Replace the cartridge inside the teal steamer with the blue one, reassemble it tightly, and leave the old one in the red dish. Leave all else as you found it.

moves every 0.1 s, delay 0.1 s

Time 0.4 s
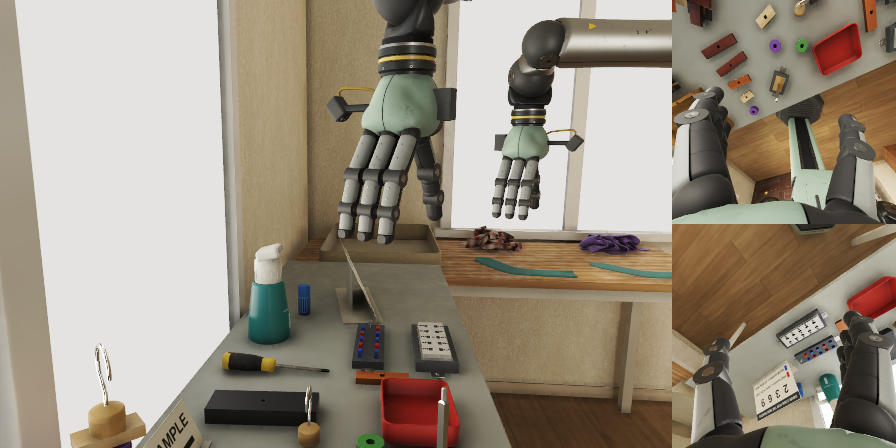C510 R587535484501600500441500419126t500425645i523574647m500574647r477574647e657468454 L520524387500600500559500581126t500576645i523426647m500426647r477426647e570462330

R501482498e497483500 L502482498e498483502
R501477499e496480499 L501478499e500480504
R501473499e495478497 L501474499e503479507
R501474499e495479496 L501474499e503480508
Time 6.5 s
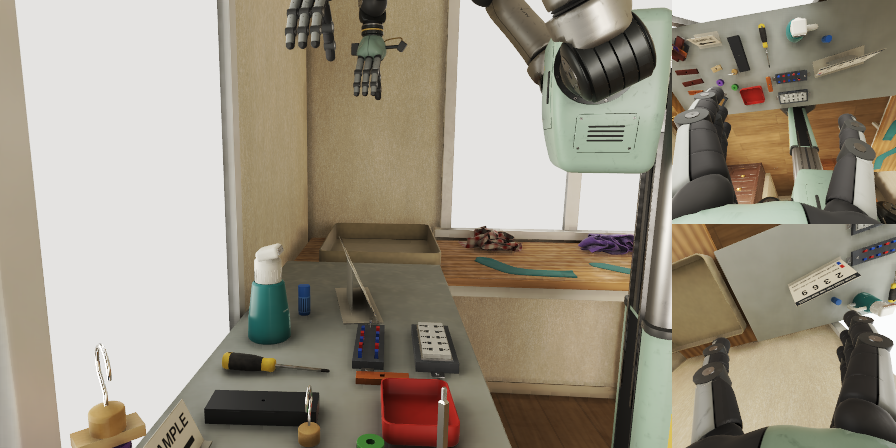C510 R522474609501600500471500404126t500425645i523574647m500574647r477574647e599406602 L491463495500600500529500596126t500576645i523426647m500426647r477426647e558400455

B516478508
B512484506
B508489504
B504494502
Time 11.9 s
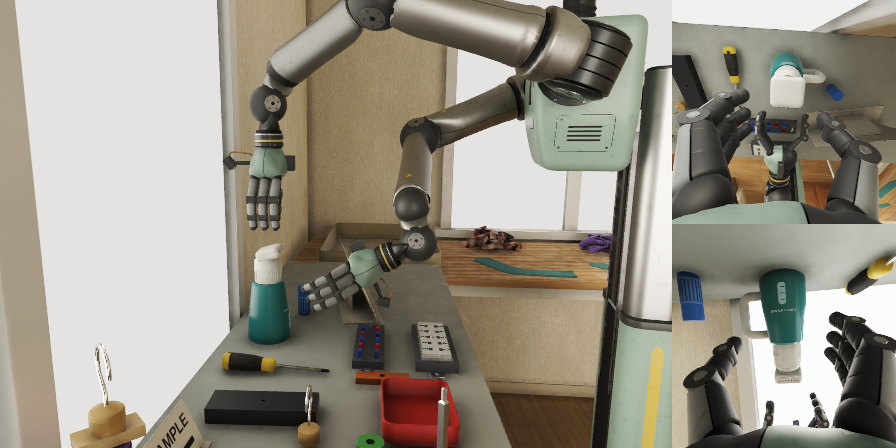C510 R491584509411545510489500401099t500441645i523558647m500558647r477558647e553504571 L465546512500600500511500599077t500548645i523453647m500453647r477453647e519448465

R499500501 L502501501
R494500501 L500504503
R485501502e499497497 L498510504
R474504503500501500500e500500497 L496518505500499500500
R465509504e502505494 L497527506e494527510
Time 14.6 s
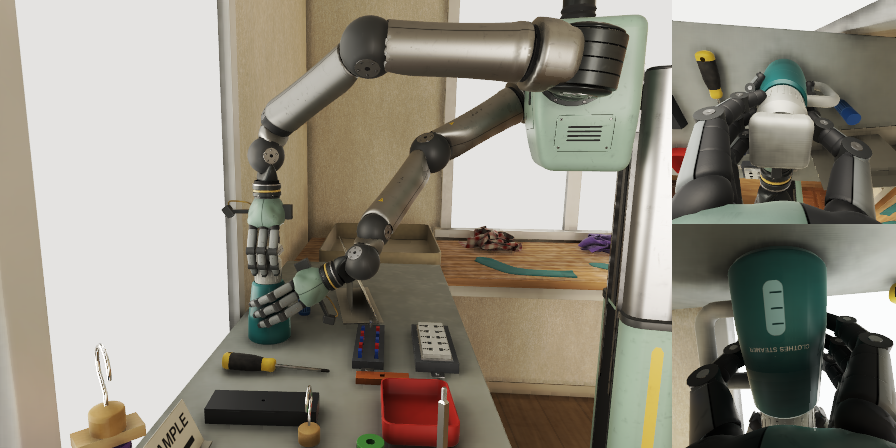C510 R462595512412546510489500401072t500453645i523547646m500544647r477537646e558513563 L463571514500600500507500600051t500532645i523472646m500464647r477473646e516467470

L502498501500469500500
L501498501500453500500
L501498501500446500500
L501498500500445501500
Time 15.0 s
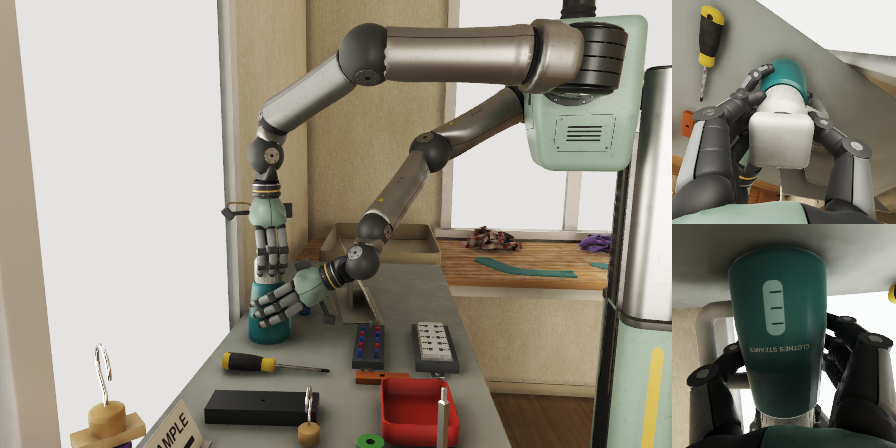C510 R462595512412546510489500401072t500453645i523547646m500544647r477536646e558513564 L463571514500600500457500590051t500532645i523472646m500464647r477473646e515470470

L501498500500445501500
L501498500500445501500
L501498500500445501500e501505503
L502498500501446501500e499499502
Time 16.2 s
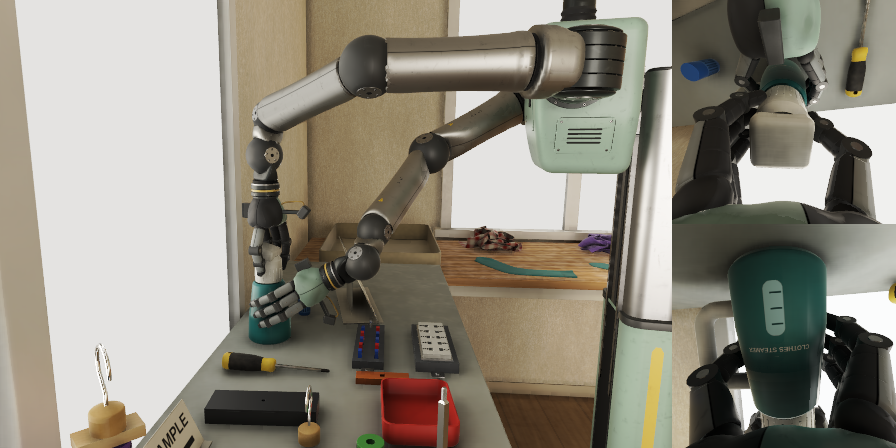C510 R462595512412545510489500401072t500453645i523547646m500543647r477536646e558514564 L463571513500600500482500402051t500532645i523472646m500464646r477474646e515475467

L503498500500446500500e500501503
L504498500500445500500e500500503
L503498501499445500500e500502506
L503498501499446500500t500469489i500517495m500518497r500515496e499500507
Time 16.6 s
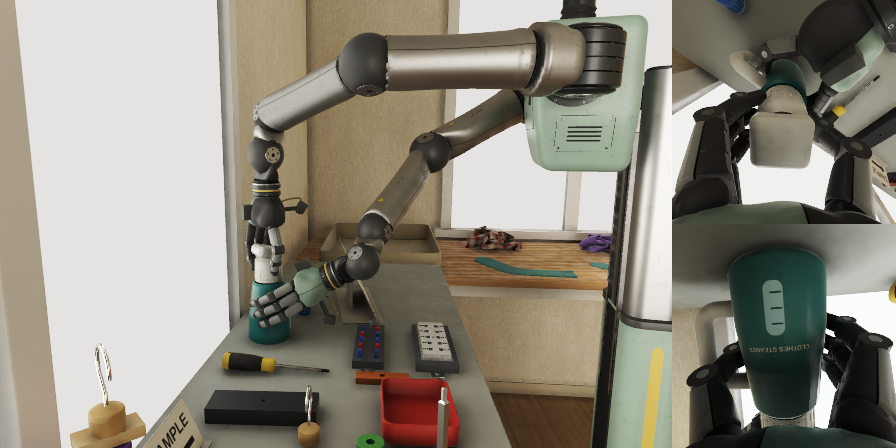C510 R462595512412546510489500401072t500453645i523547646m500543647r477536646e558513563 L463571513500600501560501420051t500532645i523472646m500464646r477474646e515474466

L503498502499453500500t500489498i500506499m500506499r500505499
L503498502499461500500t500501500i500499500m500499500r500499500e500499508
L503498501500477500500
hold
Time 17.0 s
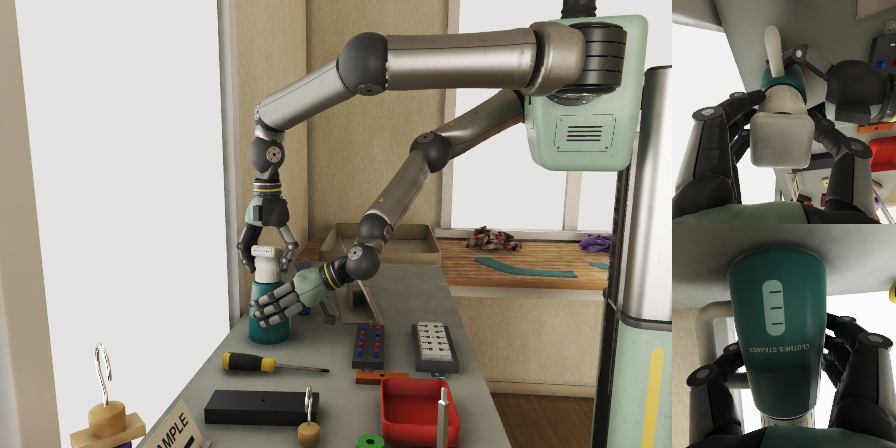C510 R462595512412546510489500401072t500453645i523547646m500543647r477536646e558513563 L464570514500600500597500474055t500535645i523470647m500462647r477471646e515474466

Lt500500499i500499500m500499500r500500499
L502499500499500500500t500502500i500497500m500498500r500498500
Lt500506500i500491500m500493500r500491500
L502499500500501500500t500511500i500486500m500491500r500484500
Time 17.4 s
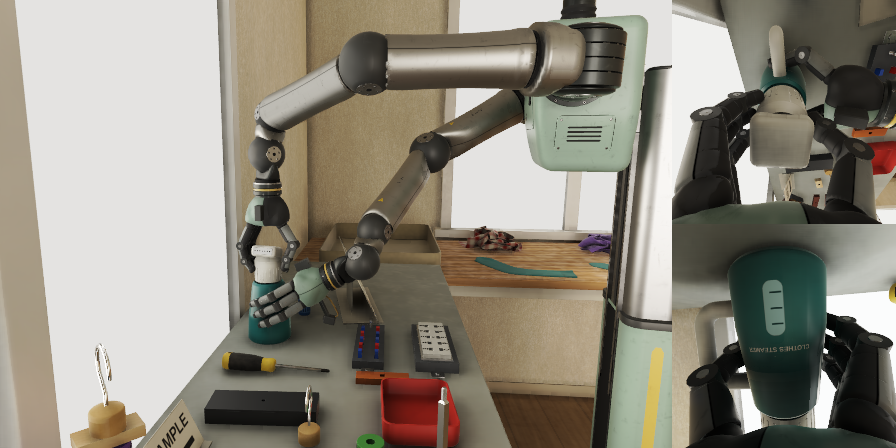C510 R462595512412546510489500401072t500453645i523547646m500543647r477536646e558513563 L464570514500600500597500475058t500536645i523469647m500460647r477470646e515474466

L502499500500507500500t500512500i500486500m500489500r500483500
L501499500500515500500t500512500i500487500m500489500r500486500
L501499500500532500500t500511500i500490500m500490500r500490500
L501499500500547500500t500507500m500494500
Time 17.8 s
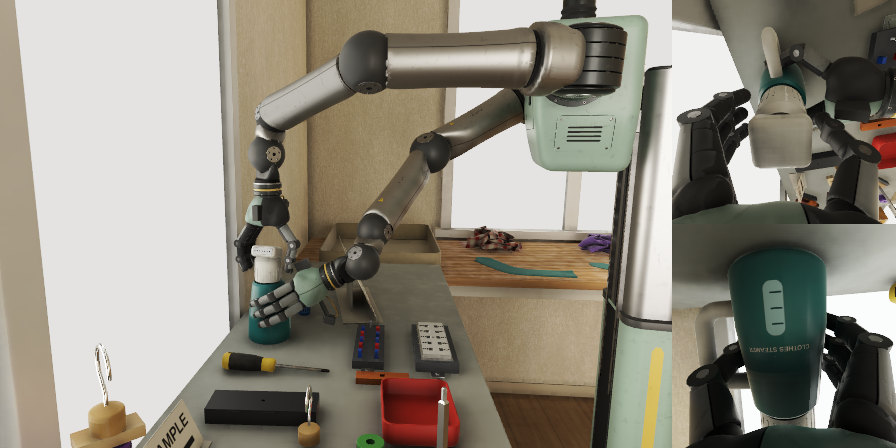C510 R462595512412546510489500401072t500453645i523547646m500543647r477536646e558513563 L464570513500600500591500458082t500548645i523453647m500448647r477452646e515473466

L501499500500553500500m500498500
L500499500500555500500m500501500
L500499500500554500500m500502500
L501498501500555500500m500503500
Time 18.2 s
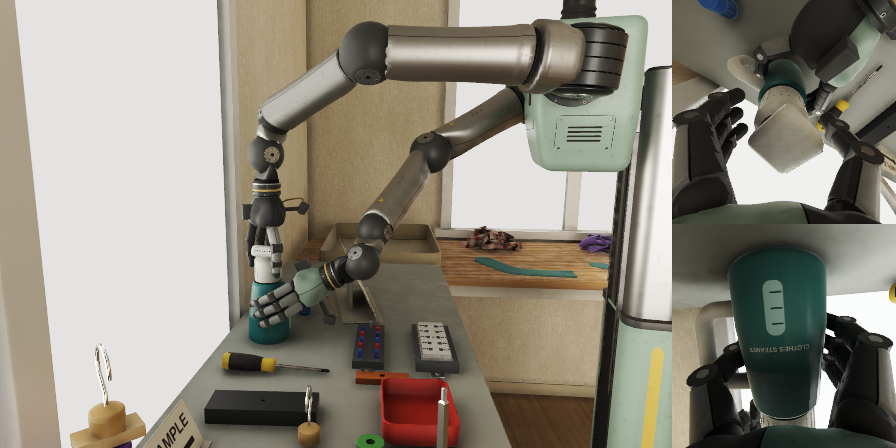C510 R462595512412546510489500401072t500453645i523547646m500543647r477536646e558513563 L463570513500600500533500405090t500553645i523449647m500445647r477448646e515470468

L501499501500554500500t500501500m500503500e501497508
L500499501500554500500e500501506
L501499501500555500500e500503505
L501499501500555500500e500504505
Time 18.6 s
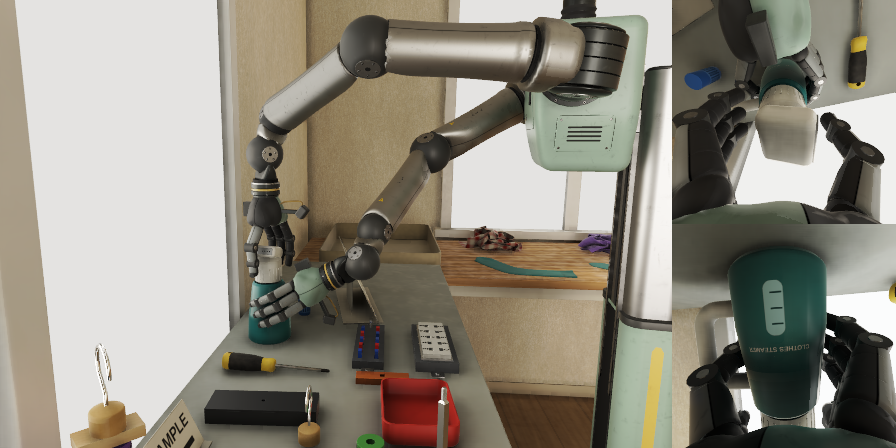C510 R462595512412546510489500401072t500453645i523547646m500543647r477536646e558513563 L463570514500600500452500412088t500553645i523448647m500447647r477448646e516467469

L502499501500555500500
L502499502500555500500e501503507
L502499502499555500500e500504507
L502499501500554500500e500505504
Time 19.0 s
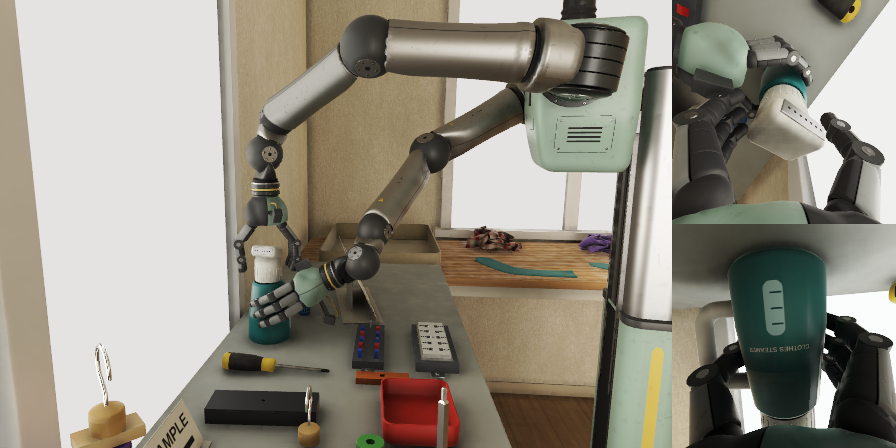C510 R462595512412546510488500401072t500453645i523547646m500543647r477536646e558514563 L463570514500600500403500477088t500553645i523448647m500448647r477448646e516467470

L501498501500554500500e500502505
L502500500500555500500e500503504
L503499502500555500500e500503504
L503499501500554500500e500503503
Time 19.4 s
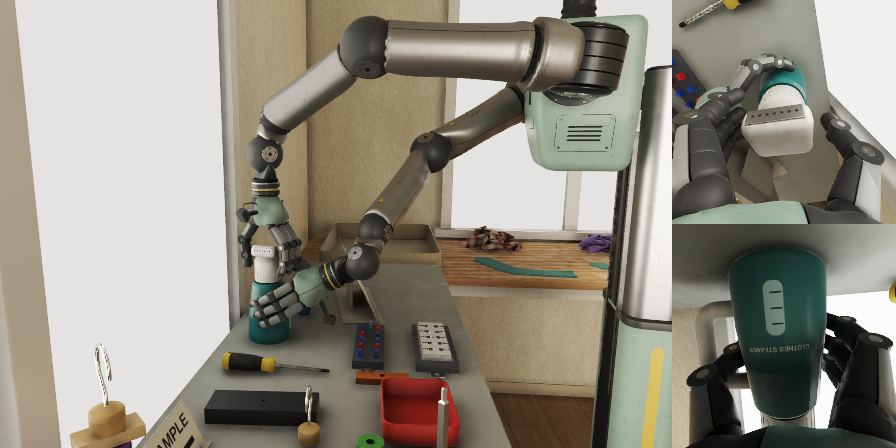C510 R462595512412546510488500401072t500453645i523547646m500543647r477536646e558513563 L463570514500600500418500557088t500553645i523448647m500448647r477448646e516467470

L503499501500554500500e500501503
L503499500500553500500t500499500i500501500m500501500r500502500e500501503
L503499500500547500500t500495500i500505500m500505500r500506500e500501503
L502499500500538500500t500492500i500508500m500508500r500509500
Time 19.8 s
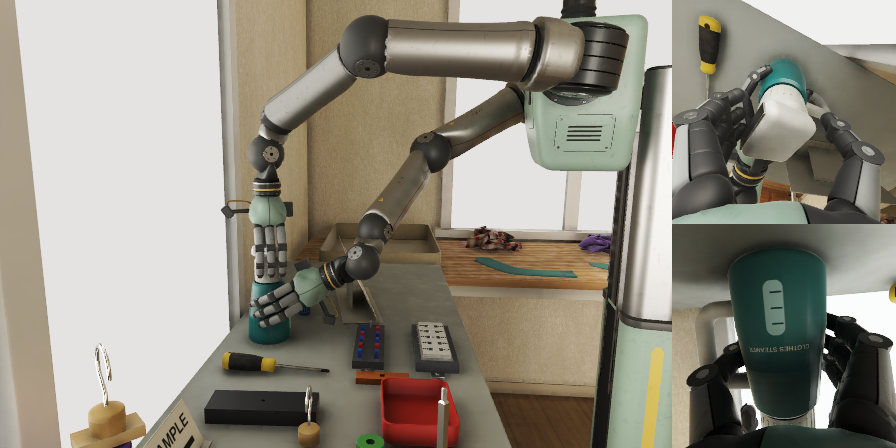C510 R462595512412546510488500401072t500453645i523547646m500543647r477536646e558513563 L463570514500600500492500600086t500552645i523450647m500449647r477450646e516467470

L502499501500529500500t500489500i500511500m500511500r500511500e500500503
L502498501500521500500t500491500i500511500m500511500r500511500
L501498500500511500500t500493500i500512500m500512500r500512500e500506503
L501498500t500495500i500512500m500512500r500512500
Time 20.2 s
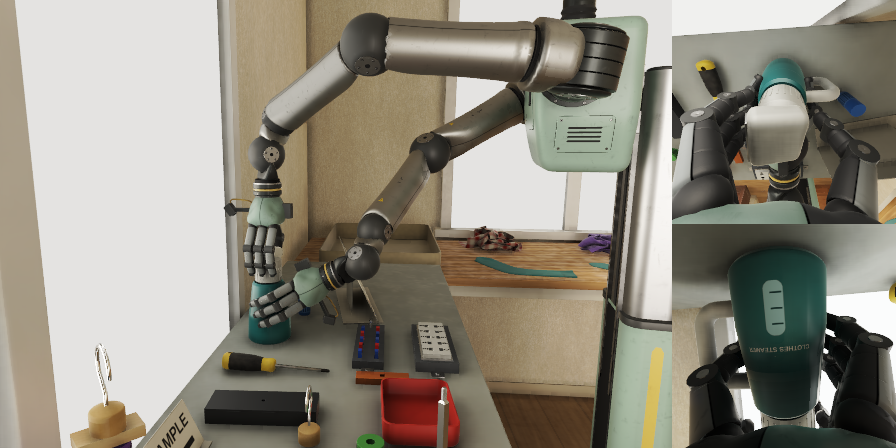C510 R462595512412546510489500401072t500453645i523547646m500543647r477536646e558514563 L464570514500600500524500597066t500543645i523460647m500460647r477461646e516466470

Lt500494500i500512500m500500499r500512500
L502500501500500500500t500492500i500510500m500498500r500510500
Lt500489500i500505500r500505500
Lt500488500i500500499r500499500
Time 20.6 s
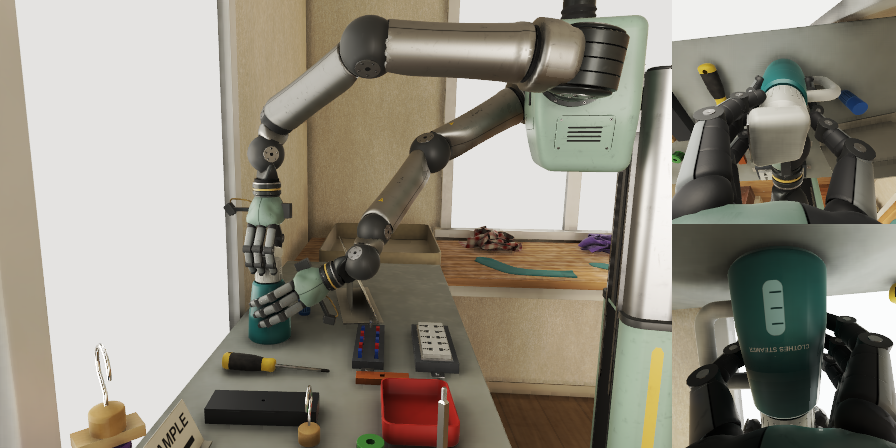C510 R462595512412546510488500401072t500453645i523547646m500543647r477536646e558513563 L463570514500600500525500597057t500537645i523472647m500462647r477473647e516467469

Lt500490498i500507498m500507499r500506498
Lt500477492i500517495m500515497r500516495
L502499500500497500500t500464484i500526492m500523495r500525492
L502499500500487500500t500463484
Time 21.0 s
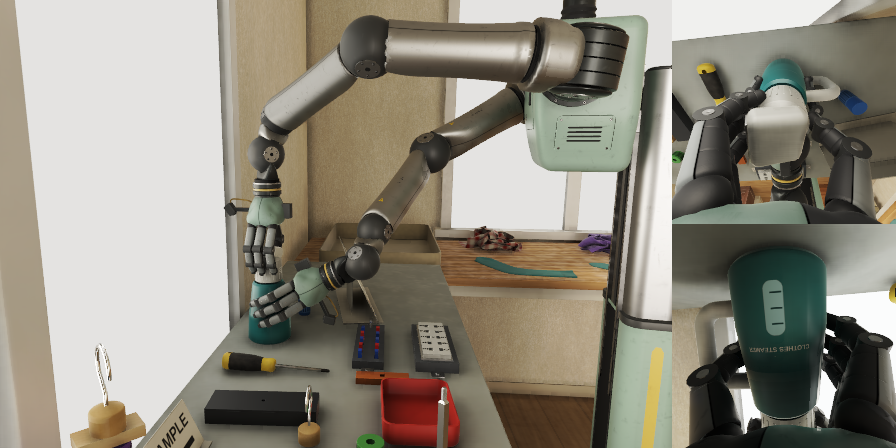C510 R462595512412546510488500401072t500453645i523547646m500543647r477536646e558513563 L463570514500600500525500597052t500533645i523472646m500463646r477473646e516467470

L501498501500474500500t500462484i500525492m500522496r500524493
L501498501500459500500
L501498501500450501500
L501498501500446501500m500522495
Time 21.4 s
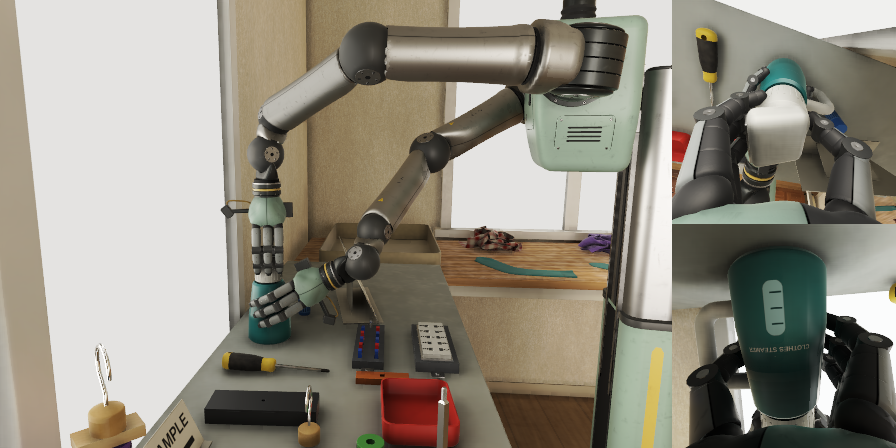C510 R462595512412546510489500401072t500453645i523547646m500543647r477536646e558513563 L463570514500600500468500595051t500533645i523472646m500464646r477474646e515471468

L500498500500445500500
L500498500500445500500e501508505
L501498500500445501500
L501498500500445501500e501502502
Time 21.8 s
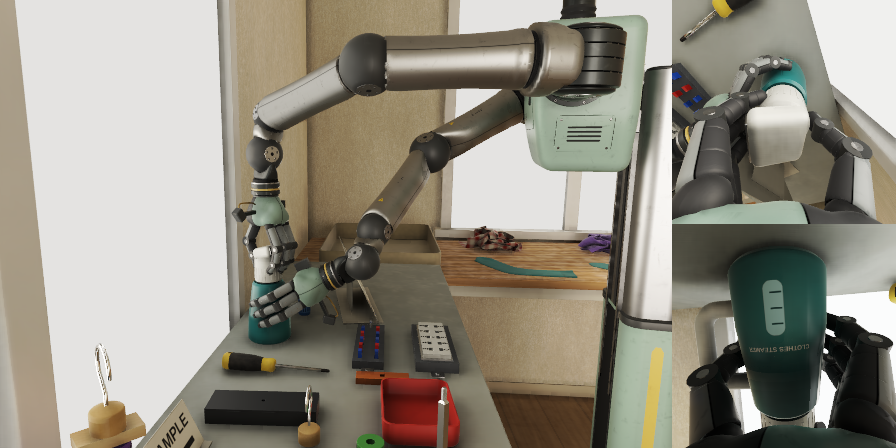C510 R462595512412546510489500401072t500453645i523547646m500543647r477536646e558513563 L463570514500600500408500539051t500533645i523473646m500464646r477474646e515475468

L501498499500446501500e499498504
L502498500499445501500
L502498499500445500500e500502503
L502498499500445500500e500499504
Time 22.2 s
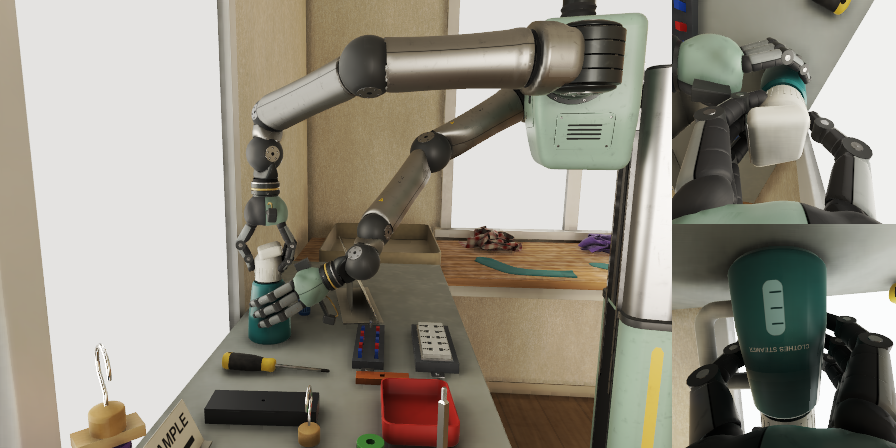C510 R462595512412546510489500401072t500453645i523547646m500543647r477536646e558513563 L463570514501600500409501458051t500533645i523473646m500464646r477474646e515474468

L502498499499445501500e500499504
L503498499499446501500e499499503
L503498499500445501500e499501501
L503498500500446500500e501503503
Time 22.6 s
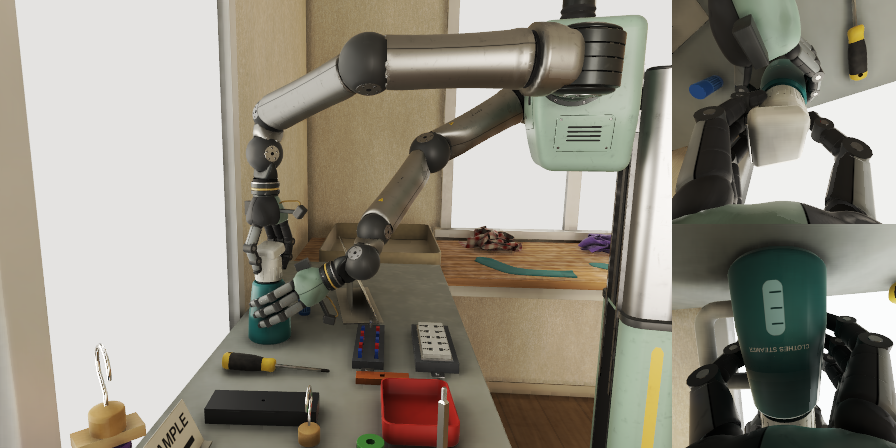C510 R462595512412546510489500401072t500453645i523547646m500543647r477536646e558513563 L463570513500600500459500409051t500533645i523473646m500464646r477474646e515474467

L503498500499445500500e500502506
Re501502497 L503498501499445500500e500500505
L504498501499445500500e500502505
L504498501500445500500e499499504
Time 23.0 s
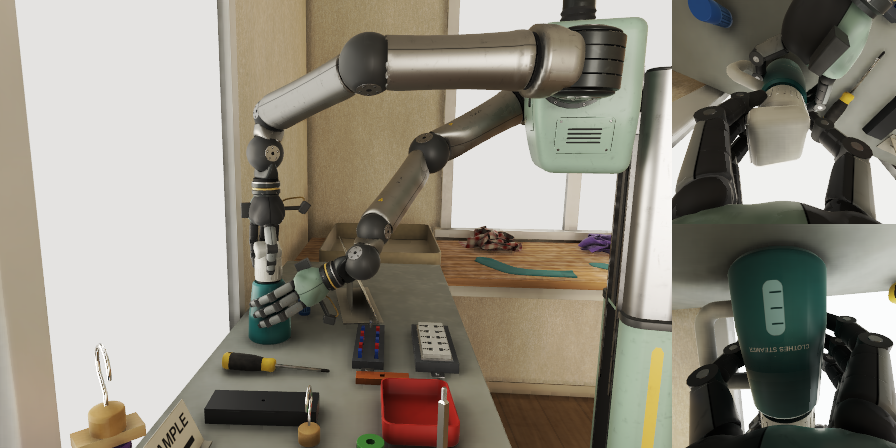C510 R462595512412546510489500401072t500453645i523547646m500543647r477536646e558513564 L463570513500600500550500414051t500533645i523473646m500464646r477474646e515474466

L504498501500447500500t500474492i500517496m500514498r500515496e499500504
L503498501499451500500t500494499i500504500m500504500r500504500e501502507
L503498501499460500500t500501500i500499500m500499500r500499500
L503499501500478500500
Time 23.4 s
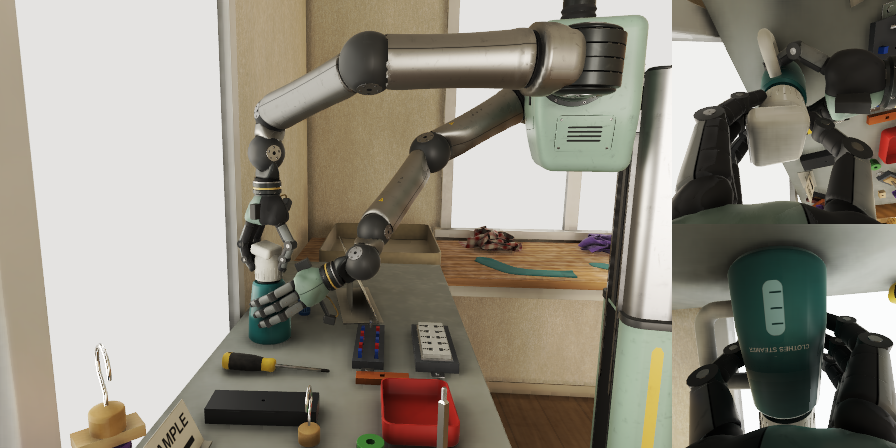C510 R462595512412546510489500401072t500453645i523547646m500543647r477536646e558513563 L464570513500600500593500463053t500534645i523472647m500463647r477473647e515474466

L502499501t500500499i500499500m500499500
L502499501500499500500t500500499i500499500r500500499
Lt500503500i500497500m500497500r500497500
Lt500507501i500489500m500492500r500490500
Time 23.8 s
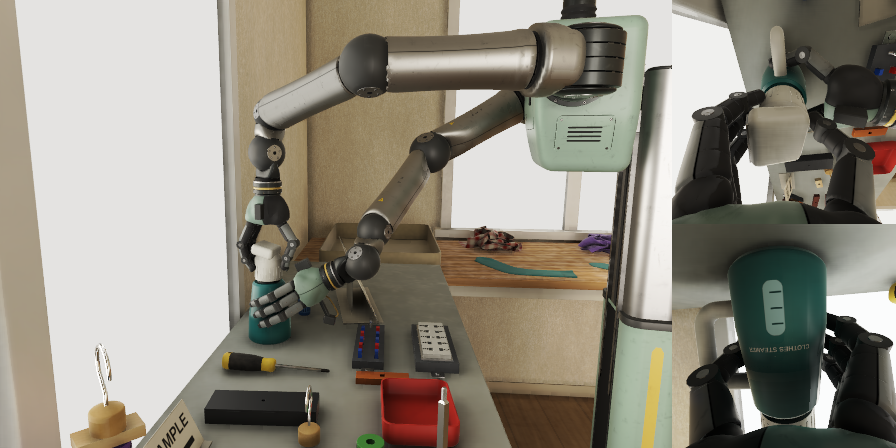C510 R462595512412546510489500401072t500453645i523547646m500543647r477536646e558513563 L464570514500600500597500475057t500536644i523470647m500462647r477471646e515475466

L502499500500502500500t500511501i500485500m500489500r500483500
L502499500500508500500t500512500i500485500m500489500r500483500
L501499500500518500500t500512500i500488500m500489500r500486500
L501499500499535500500t500510500i500491500m500491500r500490500e499491509
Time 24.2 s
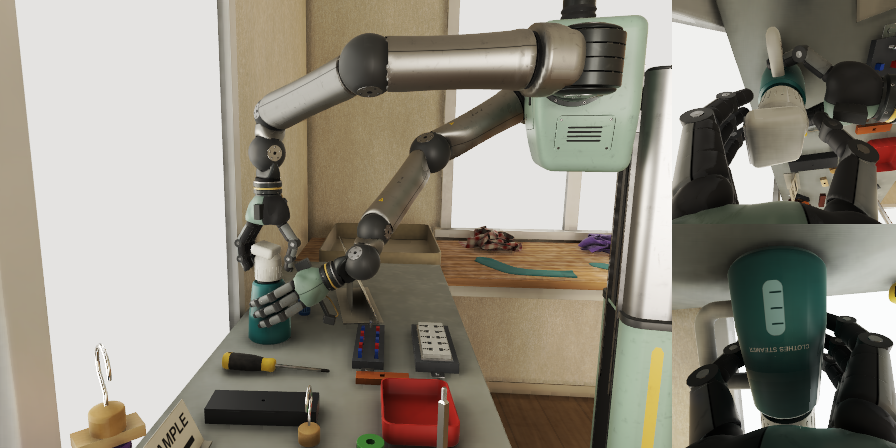C510 R462595512412546510489500401072t500453645i523547646m500543647r477536646e558513563 L464570514500600501594500466078t500546645i523456647m500451647r477455647e515475465

L500498500499549500500t500506500m500495500
L501498500500554500500m500499500r500497500
L501499500500554499500m500501500
L500499499500554499500m500502500
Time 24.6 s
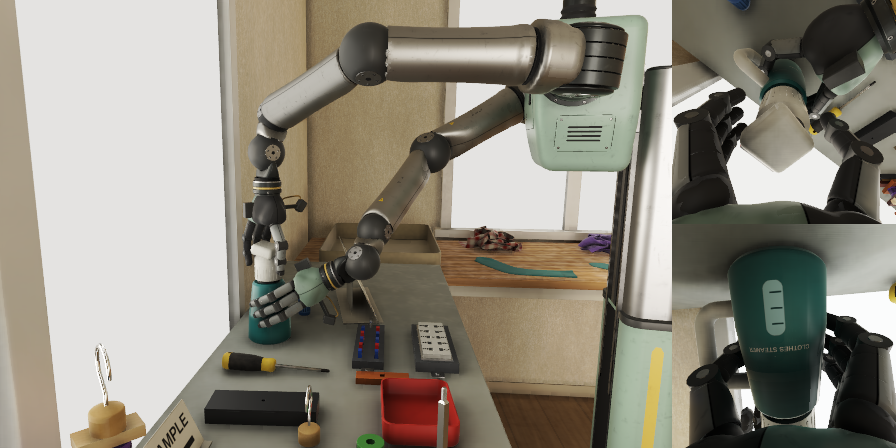C510 R462595512412546510489500401072t500453645i523547646m500543647r477536646e558513563 L464570513500600500548500412090t500553645i523449647m500445647r477448647e515470467

L500499500500555500500m500503500
L501499501500555500500e500496505
L501499501500555500500
L501499501500554500500e500502505
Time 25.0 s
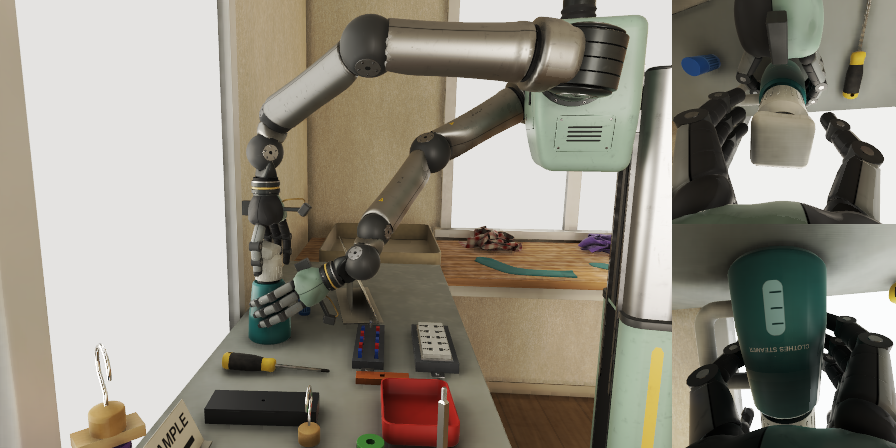C510 R462595512412546510489500401072t500453645i523547646m500543647r477536646e558513563 L463570513500600500467500406088t500553645i523449647m500447647r477448647e516466469

L501499502500555500500e500506505
L501499501500554500500e500504504
L502499501500554500500e501502507
L502499502500554500500e500503505
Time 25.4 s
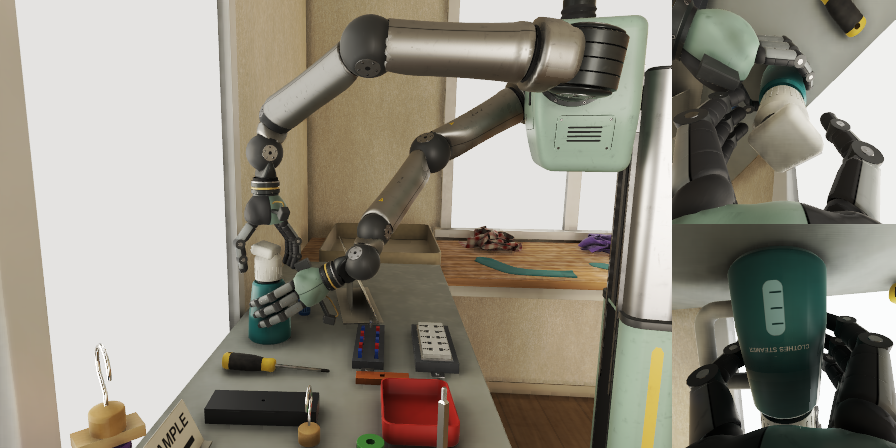C510 R462595512412546510489500401072t500453645i523547646m500543647r477536646e558513563 L463569514500600500404500471088t500553645i523449647m500447647r477448647e516466470

L502500502500555500500e500505505
L502500501500555500500e500504504
L502498501500555500500e501502506
L503498501500554500500e501502505
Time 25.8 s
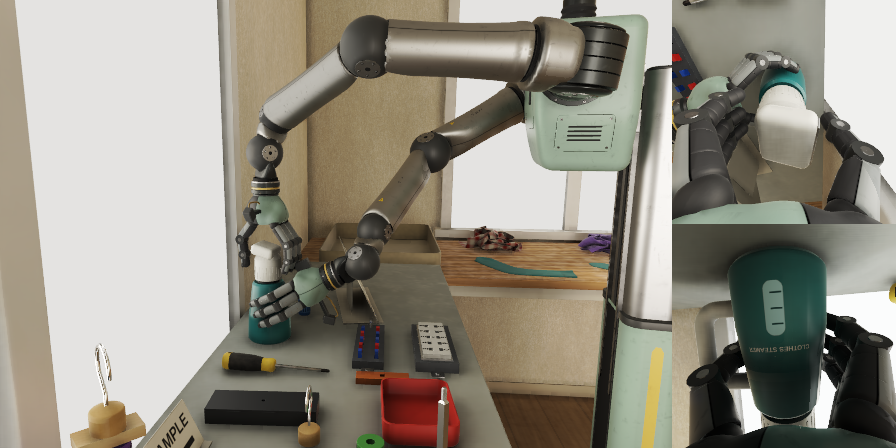C510 R462595512412546510488500401072t500453645i523547646m500543647r477536646e558513563 L463570514500600500409500542088t500553645i523449647m500447647r477448647e516467470

L503499501500554500500e500501503
L503499501500555500500e500502503
L502499501500552500500t500498500i500501500m500502500r500502500e500501504
L503500500500545500500t500495500i500505500m500505500r500506500e500502503
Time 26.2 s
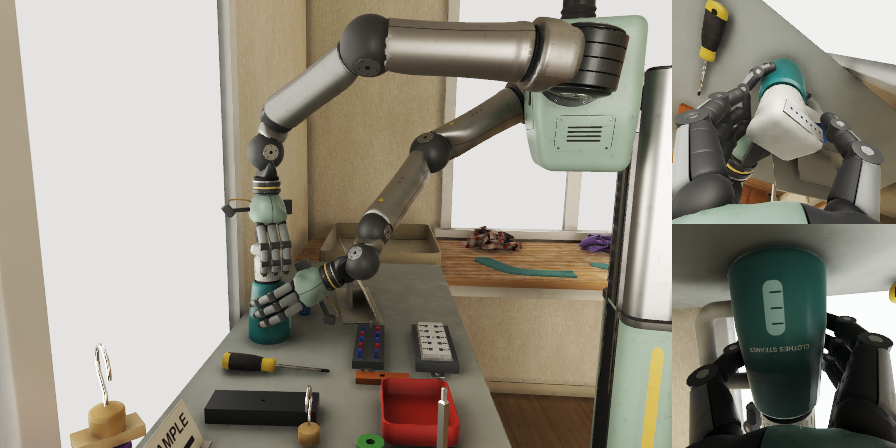C510 R462595512412546510488500401072t500453645i523547646m500543647r477536646e558513563 L463570515500600500469500595088t500553645i523449647m500447647r477448647e516466470

L502498500500537500500t500491500i500508500m500509500r500509500
L502498500500528500500t500490500i500511500m500511500r500511500e500504503
L502499501500520500500t500491500i500511500m500512500r500511500
L502500500500509500500i500511500m500512500r500512500
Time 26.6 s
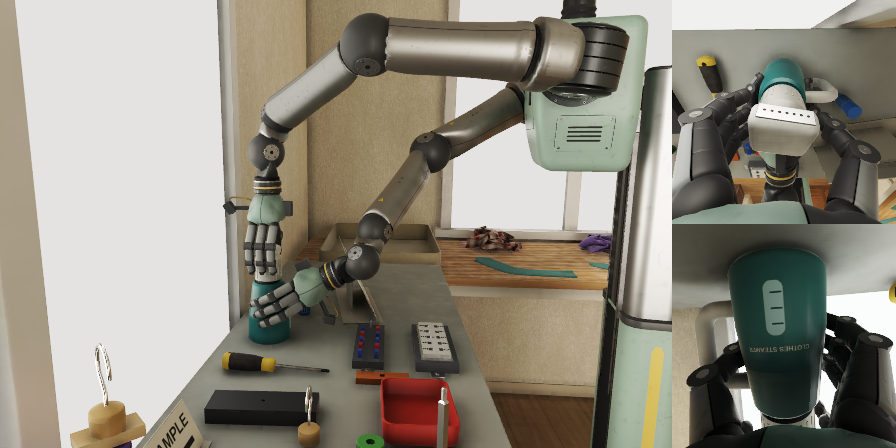C510 R462595512412546510489500401072t500453645i523547646m500543647r477536646e558513563 L464569515500600500521500598071t500545645i523457647m500457647r477458647e516466470

Lt500495500i500511500m500512500r500512500
Lt500494500i500512500m500500499r500512500
Lt500491500i500511500m500499500r500506500
Lt500489500i500506500r500505500
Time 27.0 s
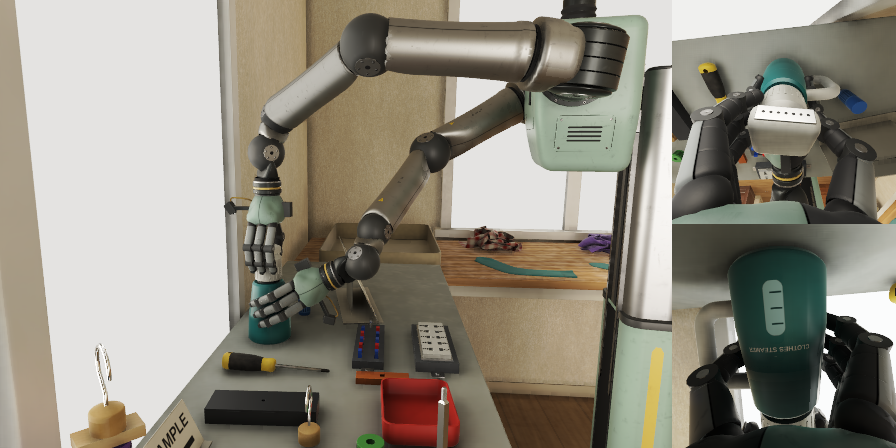C510 R462595512412546510488500401072t500453645i523547646m500543647r477536646e558513563 L464570514500600500525500597059t500539645i523470647m500463647r477471647e516466469

Lt500488500i500501499r500501500
Lt500488497i500509497m500507499r500508498
Lt500475491i500519494m500516497r500516495
L501499500500495500500t500463483i500527491m500524494r500524492
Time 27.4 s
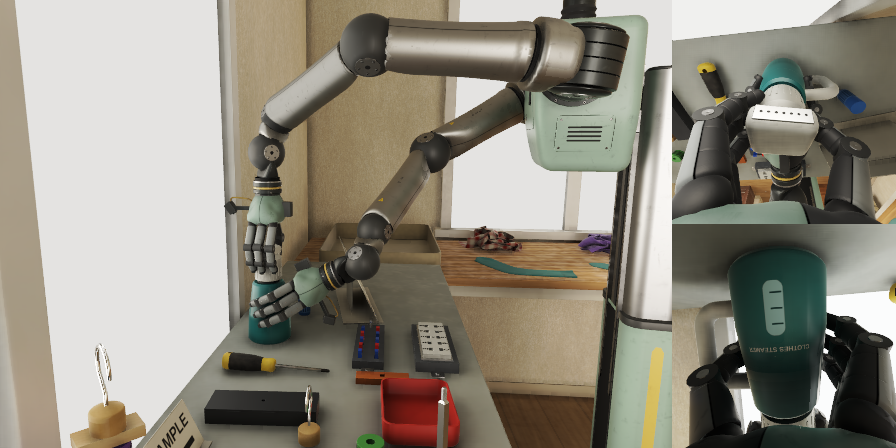C510 R462595512412546510488500401072t500453645i523547646m500543647r477536646e558513563 L464570514500600500525500597052t500533645i523471647m500463647r477473647e516466469

L501498500500485500500m500523495
L501498501500471501500t500462483i500527492m500524495r500523493
L501498501500457501500
L500498500500449500500
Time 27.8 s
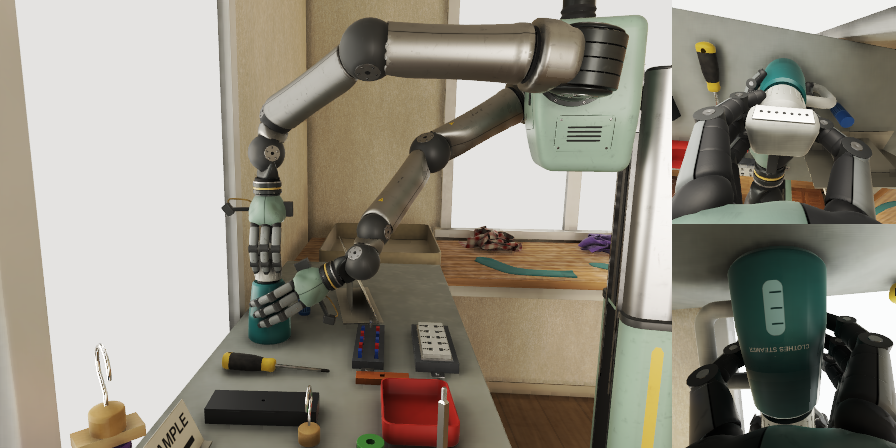C510 R462595512412546510489500401072t500453645i523547646m500543647r477536646e558513563 L463570514500600500483500599051t500532645i523472647m500464646r477474646e515469468

L500498500500446500500
L501498500500446500500
L501498500500445501500e499507502
L501498500500445501500e500502503
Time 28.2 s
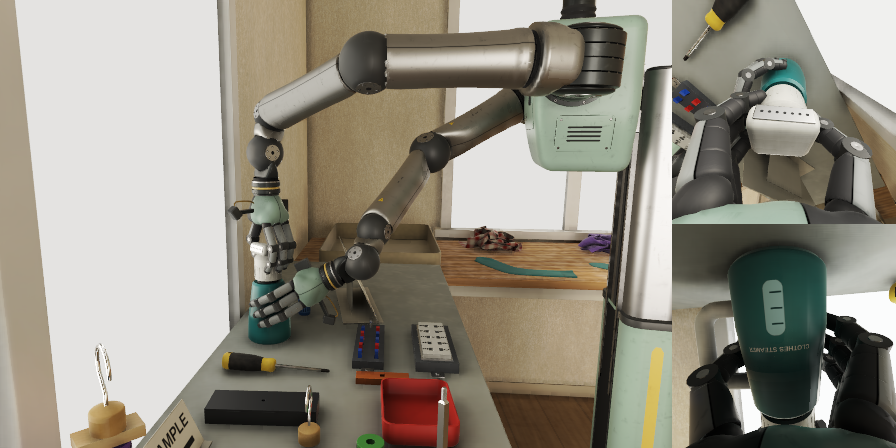C510 R462595512412546510489500401072t500453645i523547646m500543647r477536646e558513563 L463570514500600500422500563051t500533645i523472647m500464646r477475646e515473468

L501498499500445500500e499501505
L501498499500445500500e501501505
L502498499500446501500e499500502
Re502502498 L502498499500445501500
